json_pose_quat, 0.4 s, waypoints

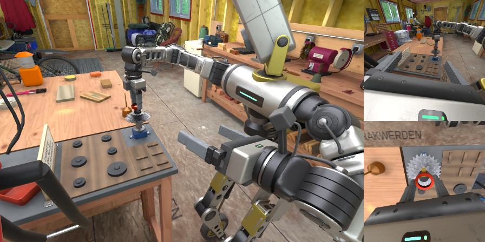R 376 -368 158, 0 0 -100, -18 98 0, 44. L 374 154 324, 23 -97 -7, -94 -20 -27, 110. Base. Camera 573 421 549, -41 -76 -51, -89 46 2
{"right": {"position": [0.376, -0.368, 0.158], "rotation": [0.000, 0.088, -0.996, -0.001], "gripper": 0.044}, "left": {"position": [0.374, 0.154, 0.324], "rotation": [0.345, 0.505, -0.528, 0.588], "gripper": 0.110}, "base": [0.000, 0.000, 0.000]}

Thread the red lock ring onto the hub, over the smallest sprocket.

{"right": {"position": [0.376, -0.370, 0.154], "rotation": [0.001, 0.091, -0.996, 0.000], "gripper": 0.033}, "left": {"position": [0.374, 0.155, 0.324]}}
